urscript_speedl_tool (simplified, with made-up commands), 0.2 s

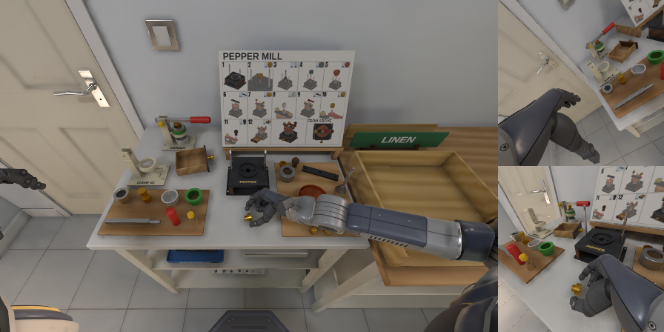R 6 554 294, -64 75 -17, -25 0 97, 22, tips 15 21 124, 15 73 125, 7 44 74, -10 40 66, -21 39 59. L -477 382 218, 0 100 0, 0 0 -100, 96, tips 15 12 123, 21 -106 124, 4 -106 125, -13 -107 122, -28 -104 102. Base. Head 0 49. Camera 579, 0 75 66, 100 0 0

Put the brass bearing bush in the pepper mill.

right: speedl(in_tool([-0.019, 0.000, 0.026, 0.00, 0.00, 0.00]), a=5)
right: rq_move(196)
right: set_thumb([0.000, 0.000, 0.000])
right: set_index([0.000, 0.000, 0.000])
right: set_middle([0.000, 0.000, 0.000])
right: set_ring([0.000, 0.000, 0.000])
right: set_little([0.000, 0.000, 0.000])
left: speedl(in_tool([0.000, 0.000, 0.000, 0.00, 0.00, 0.00]), a=5)
left: rq_move(0)
left: set_thumb([0.000, 0.000, 0.000])
left: set_index([0.000, 0.000, 0.000])
left: set_middle([0.000, 0.000, 0.000])
left: set_ring([0.000, 0.000, 0.000])
left: set_little([0.000, 0.000, 0.000])
set_base([0.000, 0.000, 0.00])
set_head([0.00, 0.00])
